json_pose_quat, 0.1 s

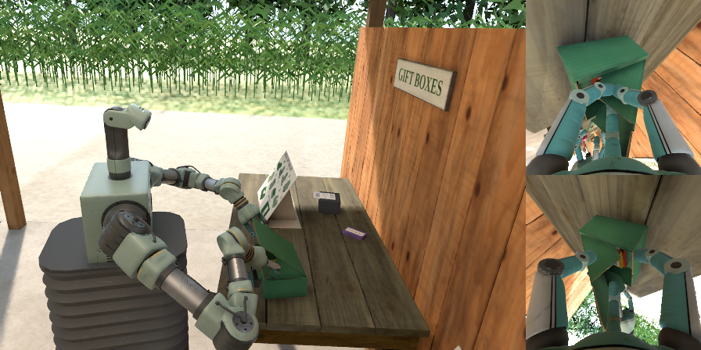R 472 -81 137, 59 36 -72, -71 66 -24, 62, tips 0 -36 146, 35 21 146, -34 20 147. L 532 167 117, 53 -46 -71, 81 53 26, 0, tips 0 5 146, 7 -2 145, -9 -8 147. Base. Camera 145 -1127 904, 25 90 -36, 97 -25 5
{"right": {"position": [0.472, -0.081, 0.137], "rotation": [0.370, -0.409, 0.834, 0.036], "gripper": 0.062, "thumb": [0.000, -0.036, 0.146], "index": [0.035, 0.021, 0.146], "middle": [-0.034, 0.020, 0.147]}, "left": {"position": [0.532, 0.167, 0.117], "rotation": [0.374, 0.479, 0.792, -0.064], "gripper": 0.000, "thumb": [0.000, 0.005, 0.146], "index": [0.007, -0.002, 0.145], "middle": [-0.009, -0.008, 0.147]}, "base": [0.000, 0.000, 0.000]}

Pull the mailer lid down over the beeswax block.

{"right": {"position": [0.456, -0.111, 0.189], "rotation": [0.257, -0.383, 0.886, 0.046], "gripper": 0.096, "thumb": [0.000, -0.056, 0.147], "index": [0.047, 0.027, 0.147], "middle": [-0.049, 0.028, 0.147]}, "left": {"position": [0.533, 0.165, 0.116], "rotation": [0.373, 0.480, 0.792, -0.066], "gripper": 0.007, "thumb": [0.000, -0.009, 0.138], "index": [-0.012, 0.006, 0.133], "middle": [0.011, 0.006, 0.134]}}
